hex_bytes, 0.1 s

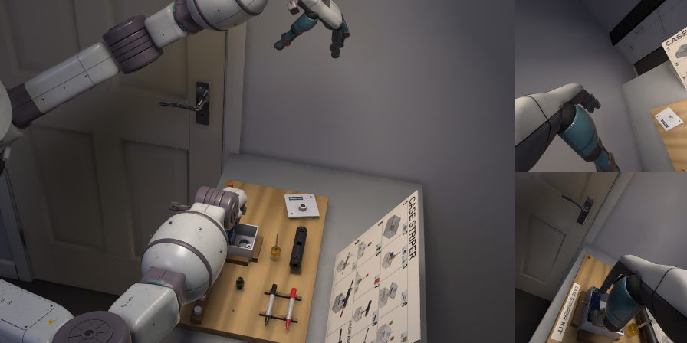R -3 1071 1097, 6 99 15, 33 -16 93, 24, tips 22 27 153, 23 88 154, 9 54 93. L 166 680 1332, -21 93 30, -97 -16 -21, 119, tips 21 14 152, 30 -130 154, 6 -130 154. Base. Camera 1157, 4 63 78, 100 -6 0

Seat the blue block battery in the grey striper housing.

8017FF814800800800CC7800800800800800800800800800800800800800800800000800800800800800800800800800800800800
